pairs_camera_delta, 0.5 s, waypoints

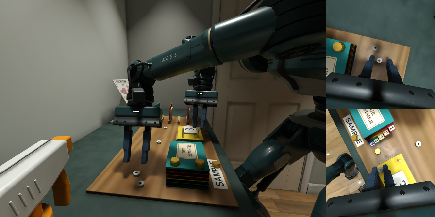R 124 58 526, -14 98 -15, -92 -7 38, 15. L -65 116 357, -5 98 -18, -99 -3 13, 32. Base. Camera 887, 0 -98 -21

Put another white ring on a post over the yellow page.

R: position x=+0 y=+30 z=+6 rotation rx=-0.1 ry=+0.0 rz=+0.1 grip=+13 | L: position x=+0 y=+0 z=+0 | base forward=+0 left=+0 turn_left=+0.0
